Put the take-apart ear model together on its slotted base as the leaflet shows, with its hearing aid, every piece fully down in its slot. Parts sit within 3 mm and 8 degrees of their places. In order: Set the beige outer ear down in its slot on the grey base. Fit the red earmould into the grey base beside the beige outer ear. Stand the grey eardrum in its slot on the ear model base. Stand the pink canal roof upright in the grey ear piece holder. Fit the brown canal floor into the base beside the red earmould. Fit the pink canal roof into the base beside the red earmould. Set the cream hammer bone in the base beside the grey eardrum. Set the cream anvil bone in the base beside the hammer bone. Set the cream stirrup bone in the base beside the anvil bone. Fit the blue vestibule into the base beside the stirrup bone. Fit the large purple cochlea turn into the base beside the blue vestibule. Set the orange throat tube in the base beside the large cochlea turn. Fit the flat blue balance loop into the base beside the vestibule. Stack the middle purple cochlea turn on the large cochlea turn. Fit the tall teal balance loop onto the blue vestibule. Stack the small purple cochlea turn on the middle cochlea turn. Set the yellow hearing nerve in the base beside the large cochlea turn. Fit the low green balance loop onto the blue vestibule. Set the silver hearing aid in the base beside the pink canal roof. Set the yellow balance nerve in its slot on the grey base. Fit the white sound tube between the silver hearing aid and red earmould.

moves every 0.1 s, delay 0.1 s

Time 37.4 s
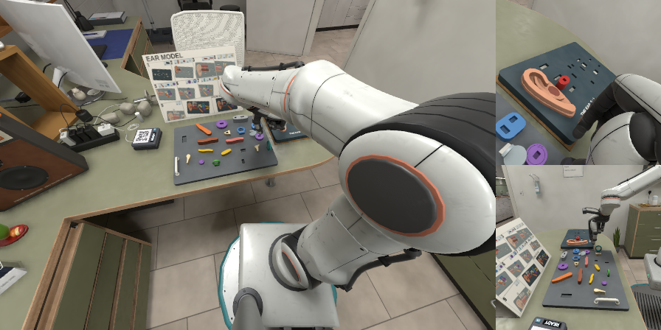C556 R519625382497599513588497548022t521536677i522597678m509562606r486557594l470555585e537529265

R483504513514490510500
R484510513514491510500
R486516511512492509500
R489519509509493508500
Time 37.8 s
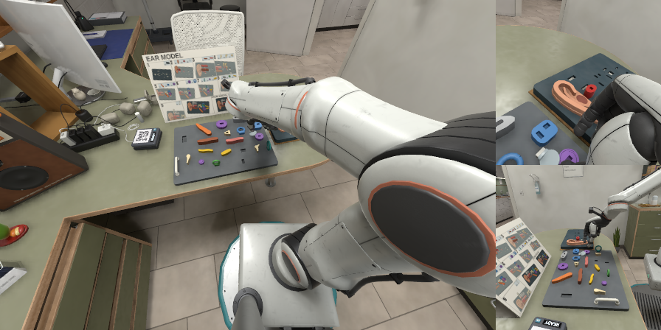C556 R511629388481594529581498559024t521535677i521599678m509562606r486557594l470555585e539529260

R493518506506496506500
R496515502503498504500
R499510500502499502500
hold
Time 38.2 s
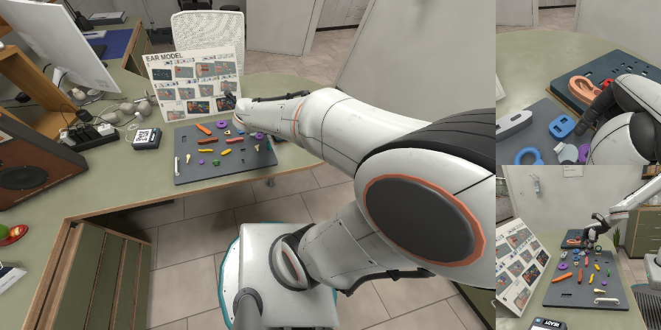C556 R508636390474591534578499562024t521535677i521599678m509562606r486557594l470555585e538529262

hold
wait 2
R500500500
R500502500500500499500
R500507499501500498500
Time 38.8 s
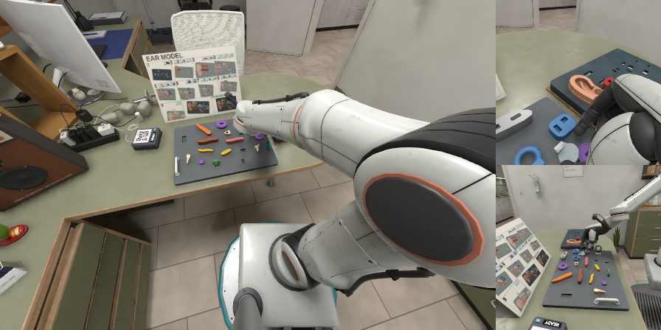C556 R508636390475591534578498562024t521535677i521599678m509562606r486557594l470555585e538529262

R500511499501500498500
R500512499501500499500
R500510499t500504500i500498500
R500506499t500506500i500496500
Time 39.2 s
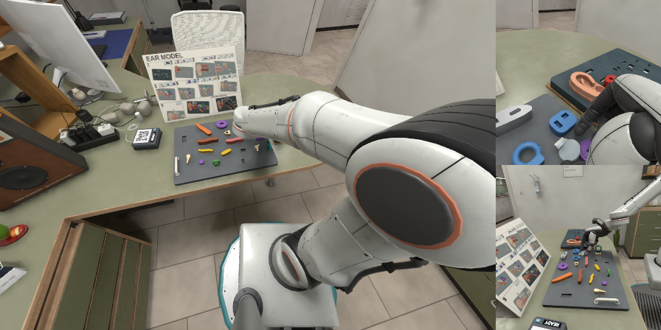C556 R508641390477591535578496562024t521535677i521599678m509562606r486557594l470555585e537529265

R501503500t500506500i500496500
Rt500505500i500495500
Rt500504500i500495500
Rt500504500i500495500
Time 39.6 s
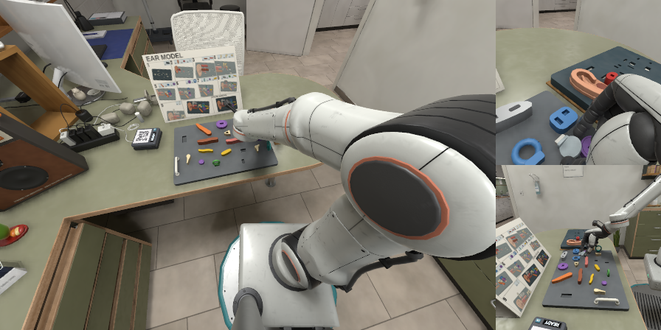C556 R508642390477591535578496562015t521541677i522594678m509561606r486557594l470555585e536529266

Rt500501499i500498499
Rt500505498i500495498m500500497r500501497l500500498
Ri500494498m500499495r500500496l501500496
Rt500504499r500500496l501501496
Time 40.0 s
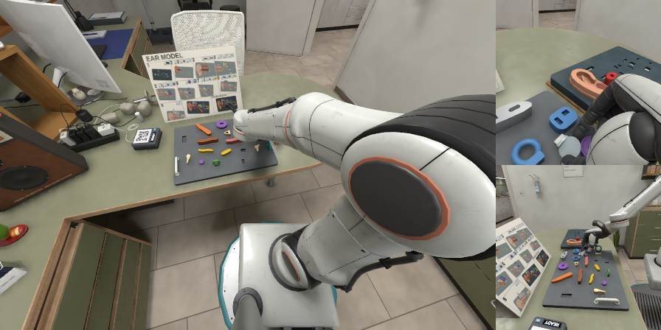C556 R508642390477591535578496562010t522544676i522590677m509562604r486557592l470556583e536529265

Ri500498500m500500495r500500496l501501496
Rt500501500m500500495r500500496l501501496
R500498499t500499502i500501502m499501505r500500505l500499505
R500493499t500500501i500500501l500499506
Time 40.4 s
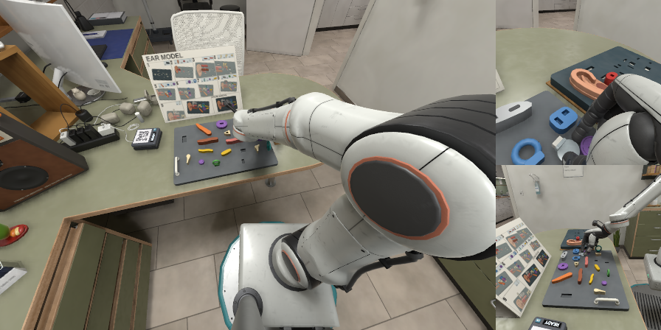C556 R508642390477591535578496562006t522547675i522587677m510561598r486557587l470557578e536529265

R501492500t500502501i500498501
R501496500t500505500i500495500
Ri500495500
Rt500504500i501494500
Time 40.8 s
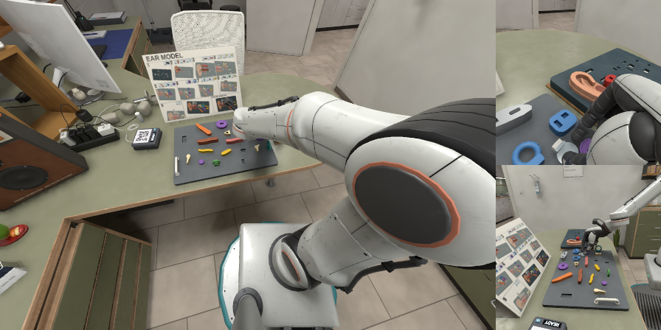C556 R508640390477591535578496562001t522550677i522583678m509562605r486557594l470555585e537529264

Rt500504500i501495500
R501499500t500504500i501495500
Rt499504500i500495500
Rt499504500i500495500
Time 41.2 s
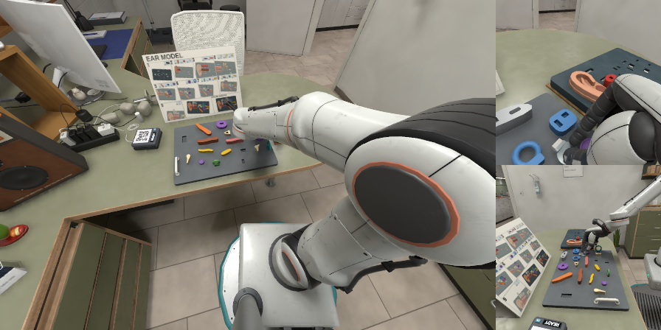C556 R508640390477591535578496562000t522554677i523578678m509562605r486557594l470555585e537529264

Rt499504500i500496500
R500499499t500501499
R500495499t501505498i501493498m500500498r500500498l500500498
R501490499t501507498i501492497m500500495r500500496l501500496
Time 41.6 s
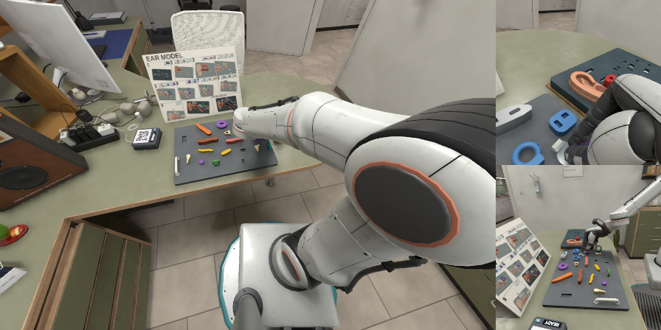C556 R508639390477591535578496562000t521556676i523574679m509562605r486557594l470556584e537529264

R501485500t501506499i501495498r500500496
R501481500t501505499m500500495r500500496l501501496
R501481500m500500496r500501496
R500484500t500504499i501495499l500501498
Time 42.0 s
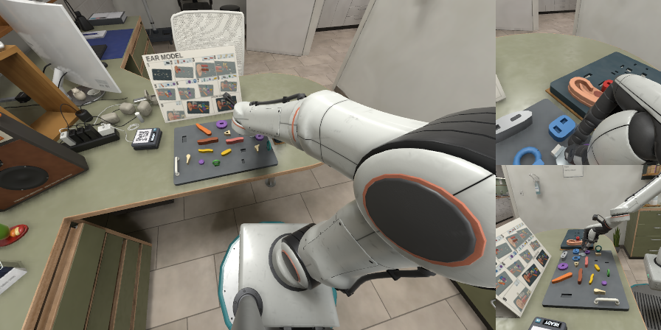C556 R508633390477591535578496562000t521557677i523574678m509562599r486557589l470556580e539529260

R500491500t500503499i501496499r500502498l500501499
R500496500
Rt500503499i500497499
Rt500503499i500501500m500500502r499500502l501499502
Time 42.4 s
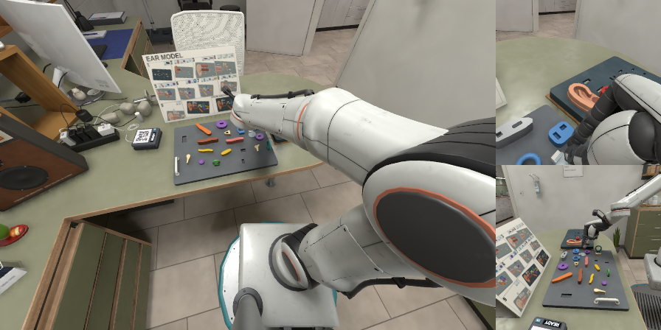C556 R508630390477591535578496562000t521555677i524572678m509562597r486559586l470557578e539529259

Rm500500504r499499504l501499503
Rm500500505r500499504l500499504
Rm500500504r500499503
Rt500502499i499507502
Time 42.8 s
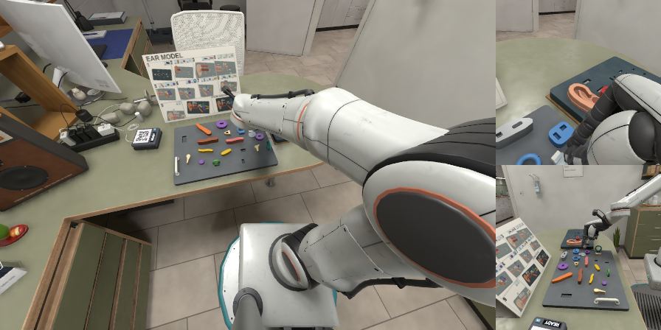C556 R508630390477591535578496562000t521555677i524572678m509562603r486557591l469556582e539529259

Rt499488502i498516503r500500501
Rt499461504i497546504m500500501r500500501
Rt501448502i498562499m500500502r500500502l501500501
Rt502449498i499561495m500500502r500500502l501499502
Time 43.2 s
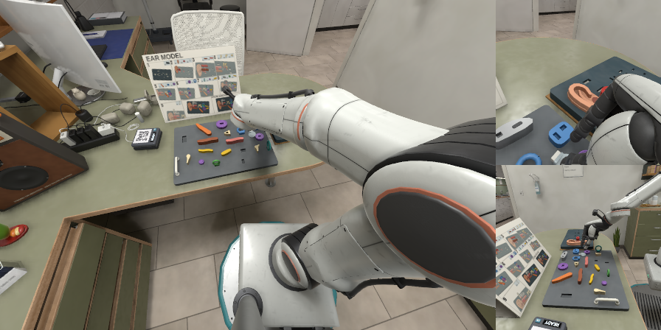C556 R508630390477591535578496562058t521512680i522622682m509562604r486557593l470556583e539529259

Rt501467495
Rt500479495m500500501
Ri500507498
hold
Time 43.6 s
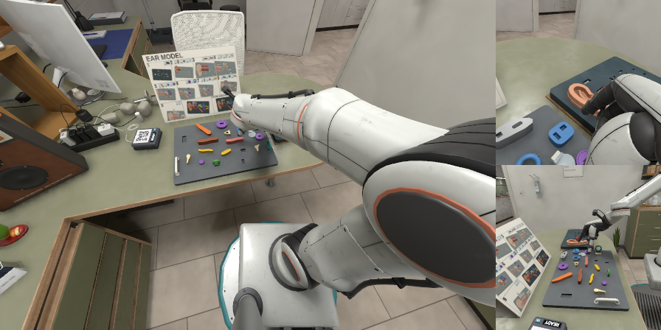C556 R508630390477591535578496562099t521485675i522648676m509562606r486557594l470555584e539529259

hold
Rt500508502i500497501
R501499499500499500500t500515502i500491502
R501499500500495500500t500517501i500486502
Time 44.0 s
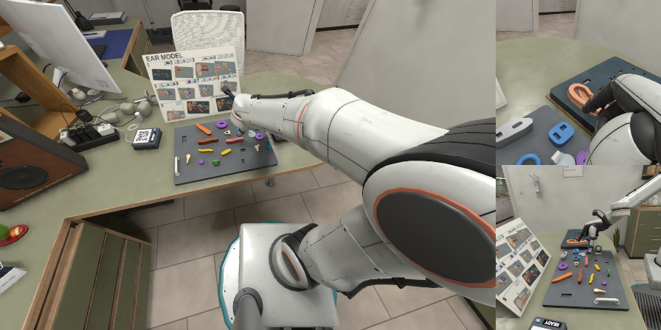C556 R508630390476591535578496562091t521491677i522645677m509562606r486557594l470555584e539529259

R501500501499491499500t500512500i500485501
R501500501498487499500t500510500i500488500
R501500501498484498500t500512500i500489500
R501499501498482498500t500513500i500489500
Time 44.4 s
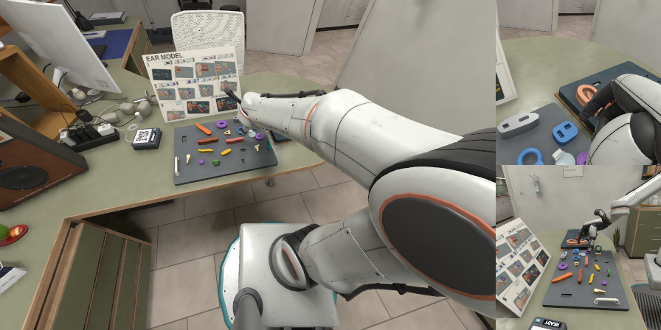C556 R508630391472592526562497578062t522510677i522625678m509562606r486557594l470555584e540529257

R501499501498481498500t500511500i500489500
R501498501499483499500t500509498i500489498
R501498501499485499500t500509493i500489491
R501498501499486498500t500509485i500488483
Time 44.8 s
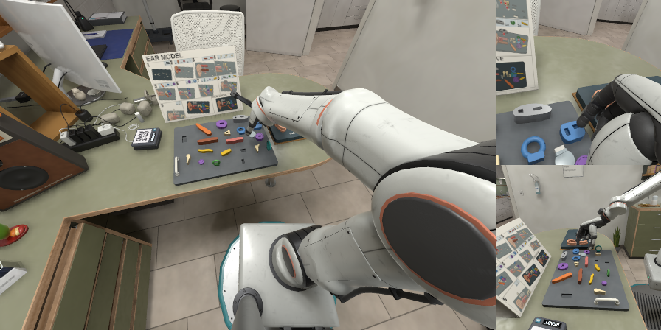C556 R508630391469593518543497590043t522522674i522611675m509562606r486557594l470555584e540529256

R501499501500487498500t501508484i502489481
R500499501500487499500t500503492i501497491
R500499501499487499500t501505492i501497495
R500499501499487498500
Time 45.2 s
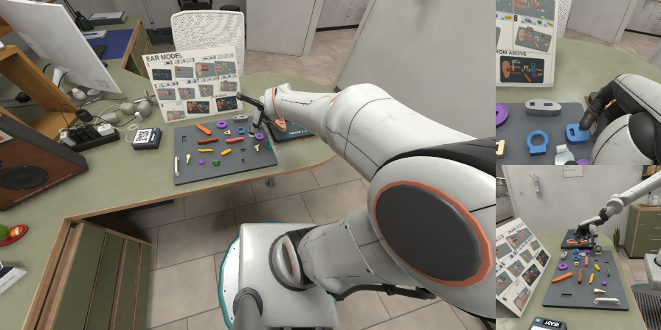C556 R508630391469595509522498598029t523531658i523601657m509562606r486557594l470555584e539529258

R500500501500486498500
R500499501500485498500t501501499
R500499501500484498500
R499499501500483498500
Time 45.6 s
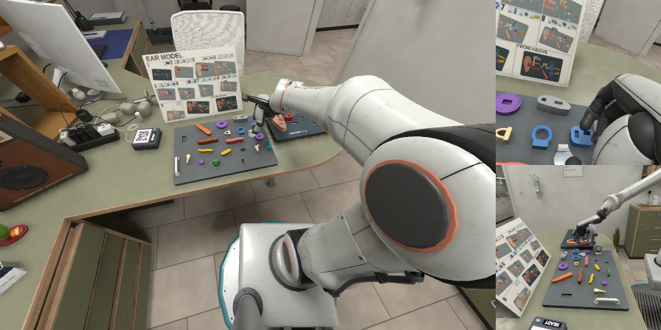C556 R508630391471596503502497600026t524533655i523600656m509562606r486557594l470555584e539529262

R499499501500482498500t500500499
R499499501500481498500
R499499501500480498500
R500499501500481498500
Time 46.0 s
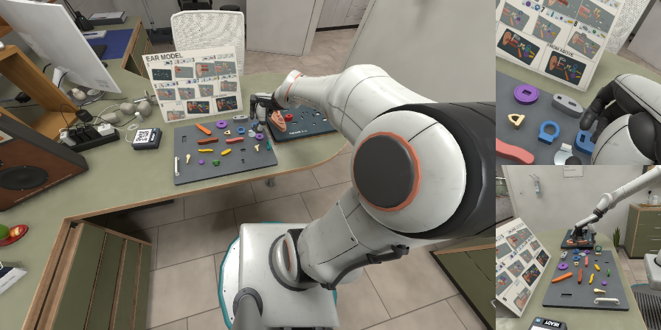C556 R507630392476597495470498595026t524533654i523600656m509562606r486557594l470555584e539529268

R500500501501481498500
R499500501501481498500
R499500500500481498500
R499499500501481498500
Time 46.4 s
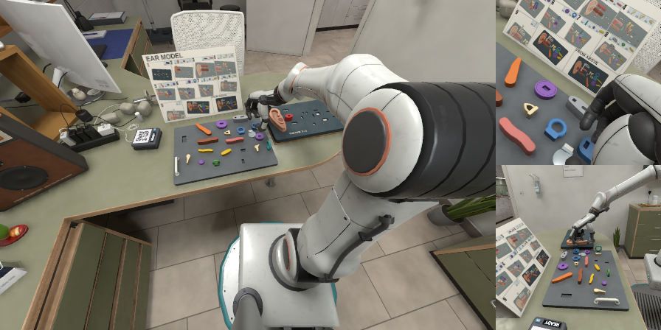C556 R507630392482598490444498583026t524533654i523600656m509562606r486557594l470555584e539530276

R499499500501481498500
R499499500501481498500
R500500500501481498500
R500500500502481498500
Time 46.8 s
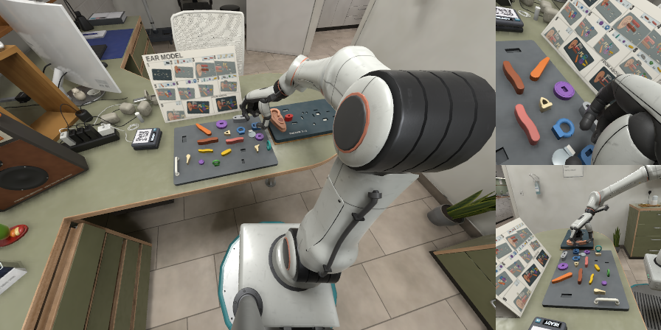C556 R507630392488599488423498563026t524533654i523600656m509562606r486557594l470555584e539532284

R499499500502481498500
R499499500501481499500
R499499500501481499500
R499500500502482499500
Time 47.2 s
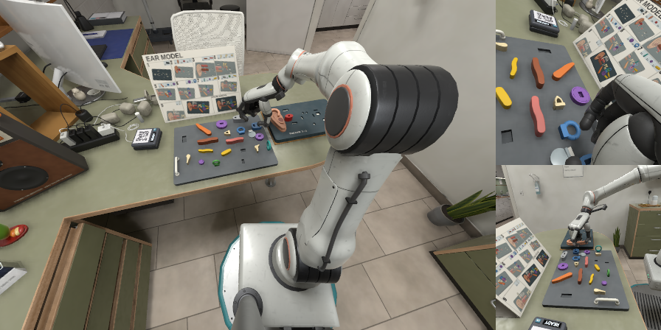C556 R506630393494599489408499538026t524533654i523600656m509562606r486557594l470555584e540535292

R499499499502482499500
R500499499502481499500
R500499500502481499500
R499500500502481499500
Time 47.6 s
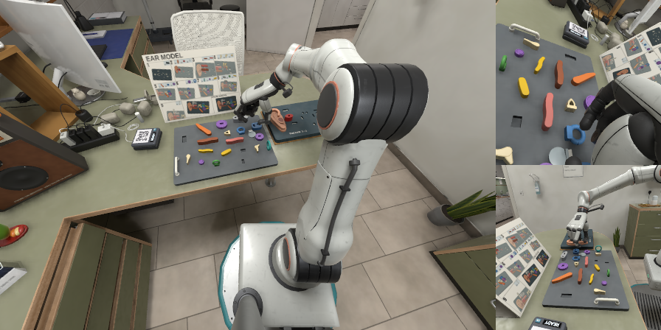C556 R506630393498600493401499510026t524533654i523600656m509562606r486557594l470555584e539538298

R499500499502481500500
R499500499502481500500
R500501499502481500500
R500504499502482500500
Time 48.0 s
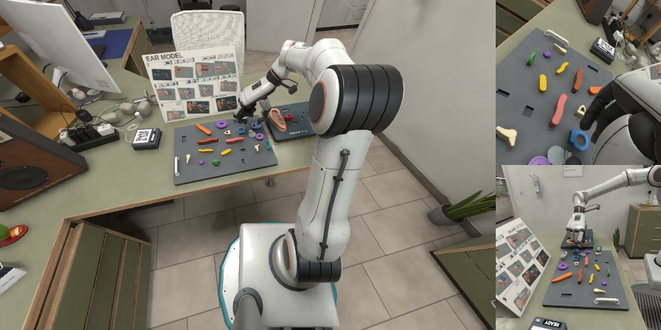C556 R506630393500600496401499485026t524533654i523600656m509562606r486557594l470555584e538541305

R500511499502482500500
R500517499501484500500
R500520500501487500500
R500519499501491500500
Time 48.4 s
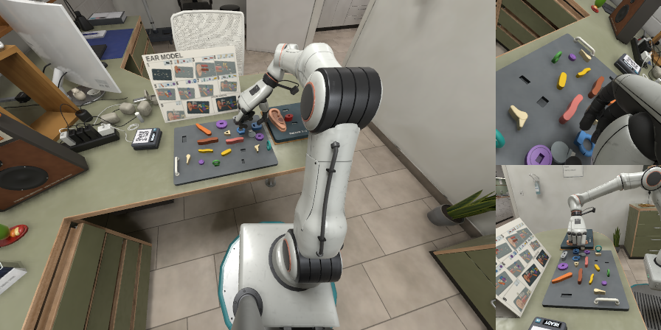C556 R505637393500600499408500462026t524533654i523600656m509562606r486557594l470555584e537545311

R500515499
R501509499500499500500
hold
hold
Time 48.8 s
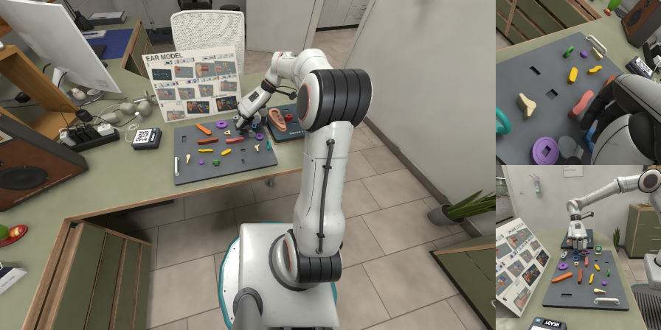C556 R505642393500600500409500458026t524533654i523600656m509562606r486557594l470555584e537546313

hold
hold
R500500500
R500502500500501499500
R499507500499502498500
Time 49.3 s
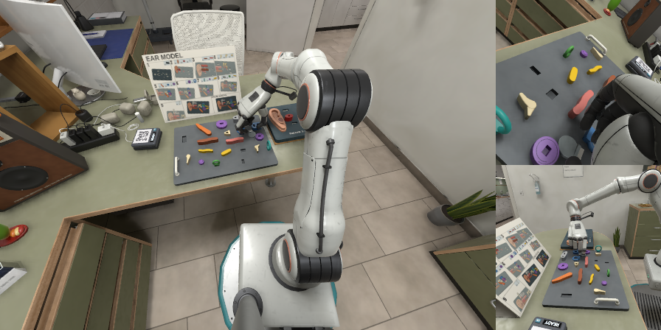C556 R505642393500600500409500458026t524533654i523600656m509562606r486557594l470555584e537547313

R499512499499503497500
R499512499
R500509499
hold
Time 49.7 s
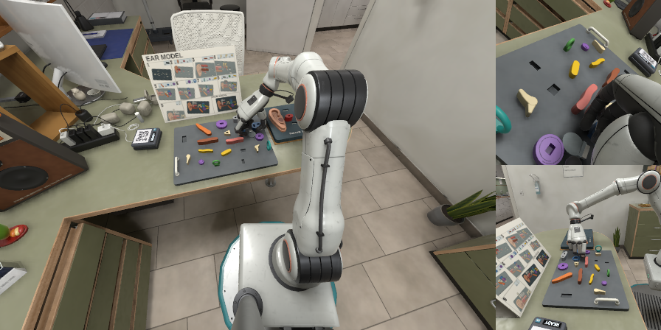C556 R505647393503600498408502461026t524533654i523600656m509562606r486557594l470555584e536547314

R501501499
hold
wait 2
R500500499
R500501499
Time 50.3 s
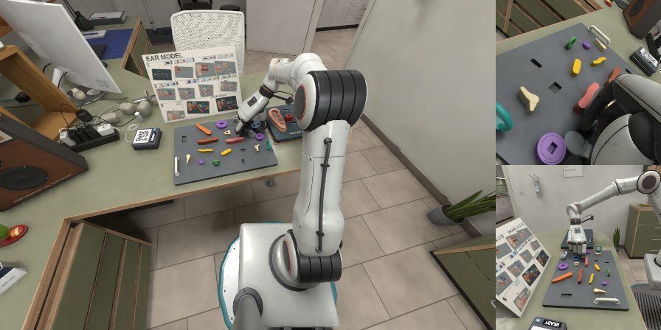C556 R505648393503600499408502461026t524533654i523600656m509562606r486557594l470555584e536548314

hold
R501501500
hold
Rt501506500i501495500
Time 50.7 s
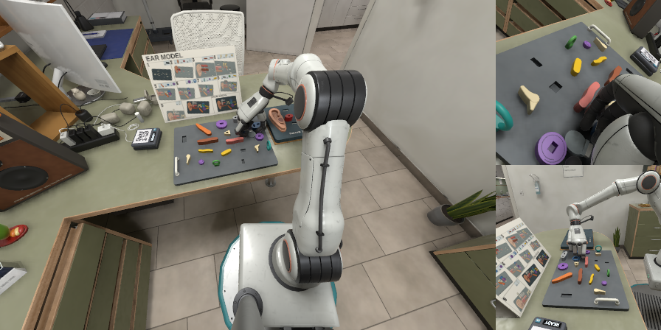C556 R505648393503600499408502461026t524533654i523600656m509562606r486557594l470555584e536548315

R500500499
Ri500495500
Rt500503500i500499500
Ri500501500
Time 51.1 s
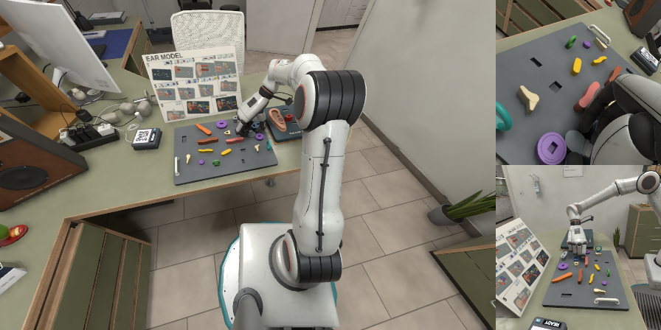C556 R505648393503600498408502461018t524539654i524595656m509562606r486557594l470555584e536548315

Rt500502500
Rt500502500
Rt500503500
hold
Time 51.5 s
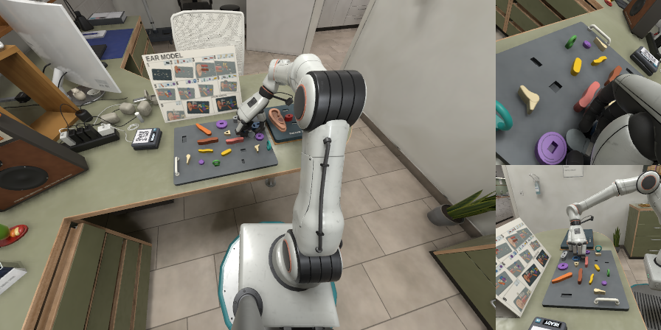C556 R505648393503600499408502461016t524542654i524596656m509562606r486557594l470555584e536548315

Rt500502500
Rt500502500
R501500499
Rt500498500i500499500
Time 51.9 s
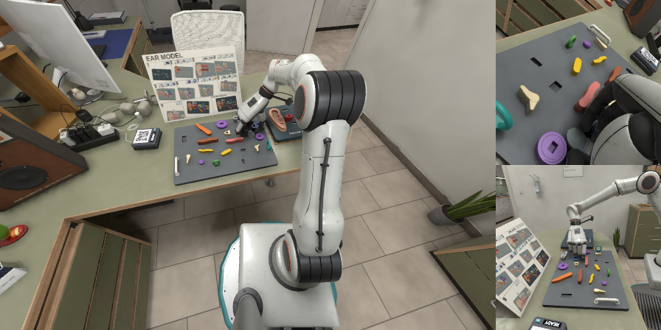C556 R505648393503600499408502461014t525544655i524596656m509562606r486557594l470555584e536548315

Rt500500499i500497499m500500497r500500498l500501498
Rm500499495r500500496l501500496
Ri500497499r500500496l501501496
R500500499t500502499i500498500m500500495r500500496l501501496
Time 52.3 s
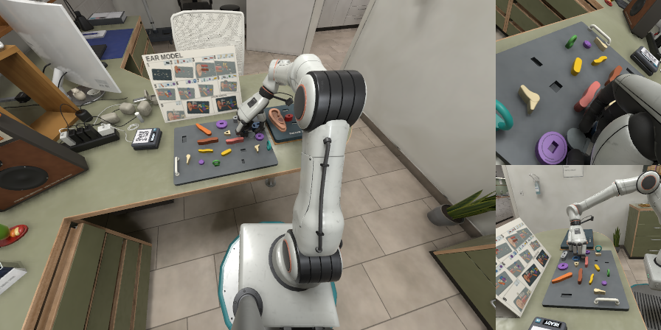C556 R505649393503600499408502461013t524543654i524594655m509561601r486557590l470556581e536548315

Rm500500495r500500496l501501496
Rr500501496
Ri500498500m500500496r500501496l500501497
R501501500m501501496r500501496l500501497
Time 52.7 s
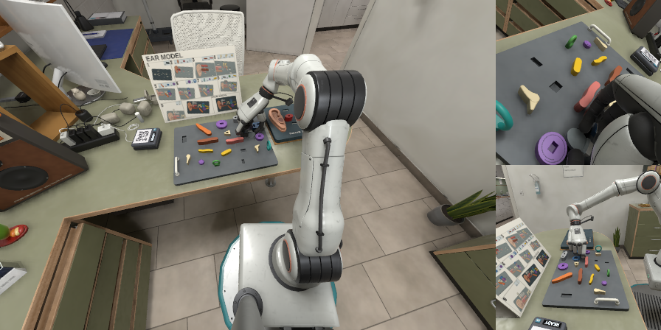C556 R505649393503600498408502461013t524543654i524594655m509561595r486558585l470557576e536548315

Rr499501497
R501500499m500501497r499502498l500501498
hold
hold
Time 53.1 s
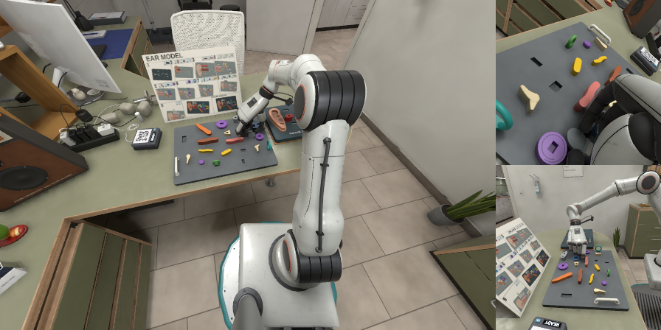C556 R505649393503600498408502461014t524543654i524594655m509563591r486559582l469559574e536548315

R501495499
R501490499
R500484500501502500500t500502500m500501500r500501499
R499480502500505500500t500501501m500500501r500501500l501500501
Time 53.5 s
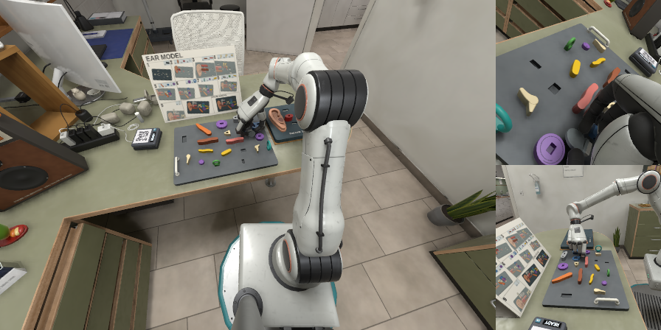C556 R505644393503600499407502463013t524544654i524593656m509563591r486560582l469559574e536547313

R498479504500509500500i500499500m500500503r500500502l501499502
R498483506500512499500m500499504r500499503l501499503
R497490507501515499500
R496495508501518499500i500498500m500500502
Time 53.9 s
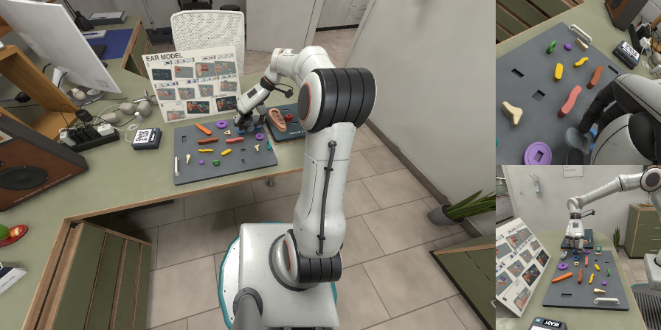C556 R504638396504600498402504482012t524544654i524593656m509562595r486559585l470558577e536544310

R496498509501519500500t500502499
R496499509501518500500i500498499m500500499
R496499509502518500500t500503499i500497499m500500498r500500498l500500499
R496499509502519499500m500500497r500501498l500501498
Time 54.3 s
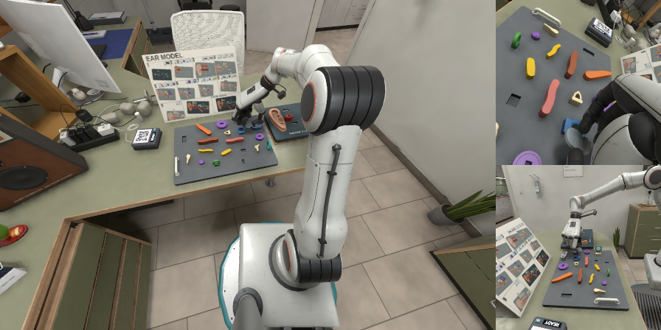C556 R502638401505600497401505510011t524545654i524593656m509562594r486559584l469558576e537542306

R496499509502518499500r500501497
R496499509501518499500m500501498
R496499509501518500500l500500499
R496498509502519500500
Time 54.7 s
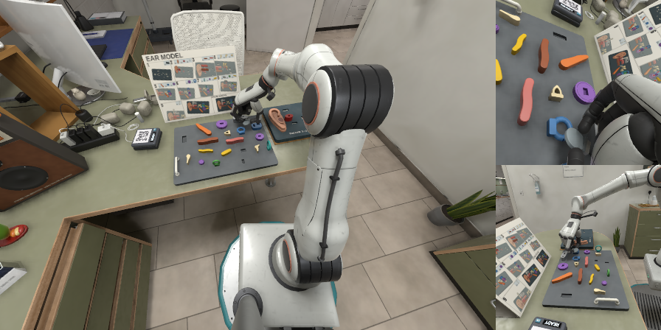C556 R500638405505600495406506534012t524545654i524592657m509563592r486560582l469559575e536540303

R496499509502519499500
R496499509501518499500
R496499509501518499500
R496499509501518499500
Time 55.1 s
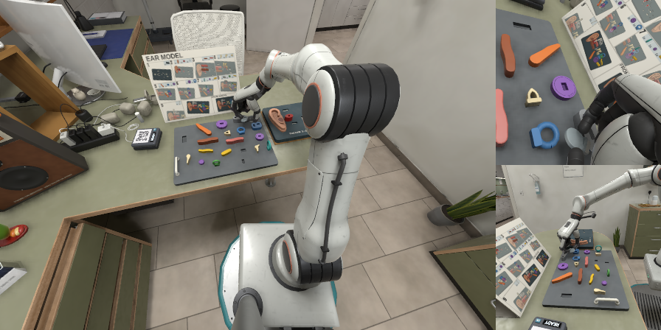C556 R499638409505600493419508558012t524545654i524593657m509563592r486560582l469558574e535539300

R496498509501519499500
R496499509501518499500
R496499509501518499500
R496499509501518499500
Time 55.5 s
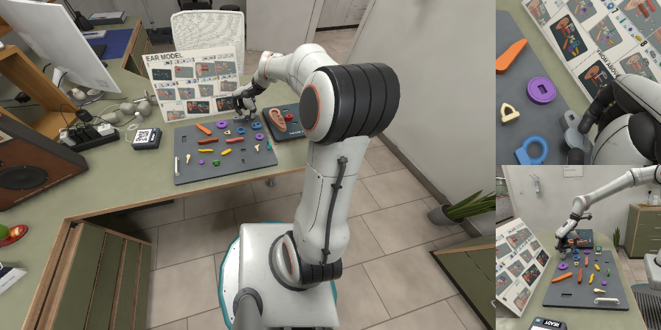C556 R496638414504600491441509580012t524545654i524593657m509563592r486560582l469558574e533538299

R496498509501518499500
R497499509500517499500
R497500507500514499500i501496498
R498502505501510499500
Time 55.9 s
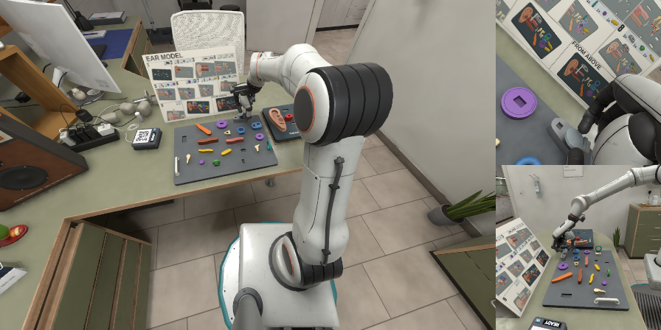C556 R495638417502599489462511592012t524545654i524592656m509563592r486560582l469558574e531538299

R499503502501505499500
R500505500501502499500
Rt500502500i500497499l501500500
R501501499t500501500i500498499m500499501r500500501l501500501
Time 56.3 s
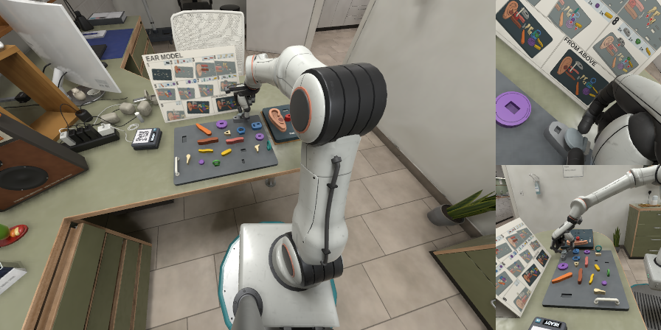C556 R495640418503599490465510593012t524545654i524592656m509563592r486560582l469558574e530539299

Rm500499503r500499502l501499502
Rr500499503l501499503
Rm500500503
R501501500
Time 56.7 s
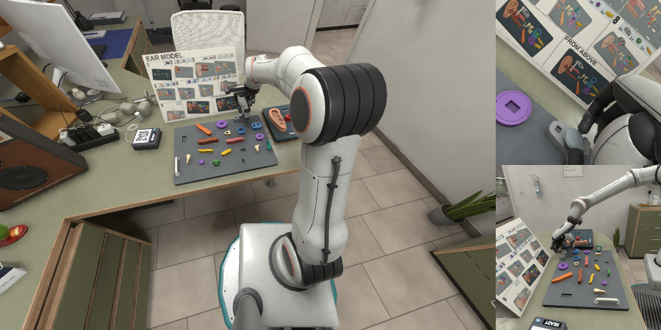C556 R495640418503599490465510593012t524545654i524592656m509562595r486559585l470557577e530539299

R501502500
R501503500
R501502499
hold
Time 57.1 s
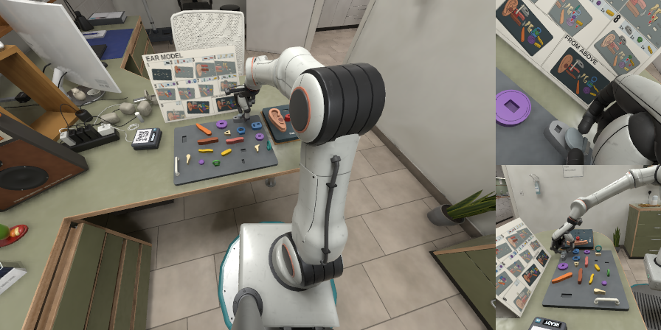C556 R495641418503600491465510593012t524544654i524592656m509563596r486559585l470557577e530539300

hold
Rt500501500i500499500
Rt500501500i500500501
Rt500499500i500501500
Rt500498500i500502500
